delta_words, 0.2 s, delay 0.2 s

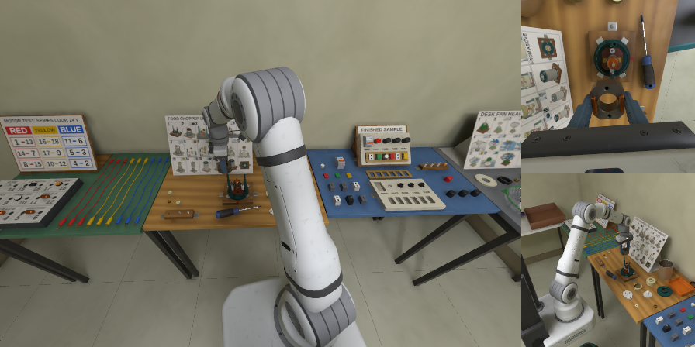R -150 527 573, -1 100 0, 13 0 -99, 47. Base. Camera 710, 0 71 71, 100 0 0

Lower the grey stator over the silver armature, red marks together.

R right 44 down 31 near 8 cw 5 tipright 1 close 10 B500500500
